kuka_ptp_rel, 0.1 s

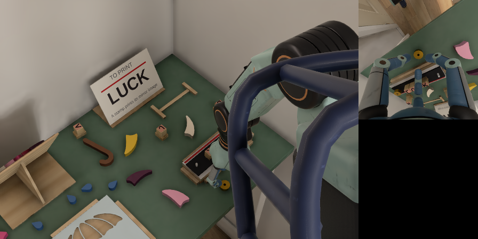R joints 10 23 128 4 21 -44, 357 -68 57, 0 0 -100, 86 51 0, 36, tips 0 -26 146, 22 13 146, -23 13 146. Torso joints 286. Camera -45 441 1152, 45 -39 -80, -65 -76 1

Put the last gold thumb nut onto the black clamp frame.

PTP_REL {A1 -0.01, A2 0.50, A3 -0.08, A4 0.07, A5 -0.41, A6 -0.07}
GRIP(36.3)
